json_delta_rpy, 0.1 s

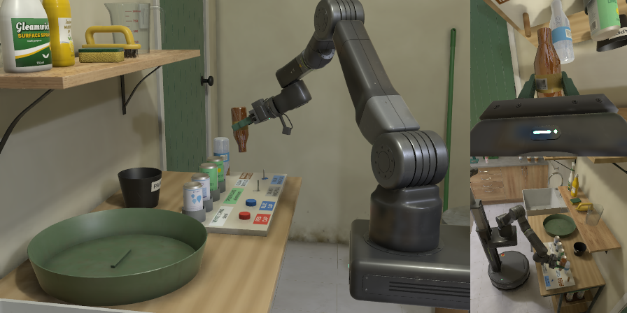R 539 -587 205, 86 -13 -49, 18 98 6, 48. Base. Camera 189 1131 538, 20 -95 -24, -98 -21 -1

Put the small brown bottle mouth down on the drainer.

{"arm": {"position": {"x": 14.3, "y": -14.9, "z": -6.4}, "rotation": {"roll": -0.7, "pitch": -1.3, "yaw": 0.0}, "grip": 0.42}}
